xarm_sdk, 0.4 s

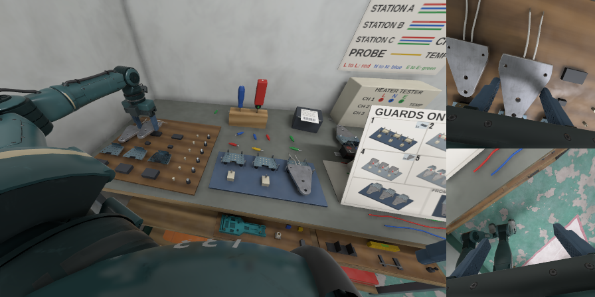R 346 -319 110, 0 0 -100, 0 -100 0, 110. L 413 597 75, 1 1 -100, 29 -96 -1, 70. Base. Head 29 43. Camera 102 41 451, 64 36 -68, 49 -87 0
right.set_servo_cartesian([346.0, -319.4, 109.5, 180.0, -0.1, -0.1])
right.set_gripper_position(850)
left.set_servo_cartesian([413.3, 596.7, 74.7, -179.7, -0.4, 17.1])
left.set_gripper_position(544)
base.move(0.0, 0.0, 0.0)
head.move(29.4, 43.0)

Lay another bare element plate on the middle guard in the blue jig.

right.set_servo_cartesian([345.9, -319.6, 109.3, 180.0, -0.1, -0.1])
left.set_servo_cartesian([411.9, 542.3, 133.2, -179.9, -0.5, 17.3])
left.set_gripper_position(449)
